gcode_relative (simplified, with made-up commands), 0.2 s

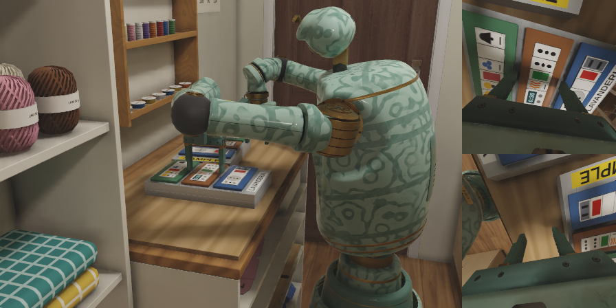R 374 -117 107, -1 0 -100, 100 2 -1, 53. L 468 94 77, -1 0 -100, -100 0 1, 85. Base. Camera 4 1291 532, 29 -90 -31, -95 -31 0

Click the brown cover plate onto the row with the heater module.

T2 G91 G1 X-1.0 Y16.7 Z12.8 A0.0 B-0.1 C0.0 S94.8
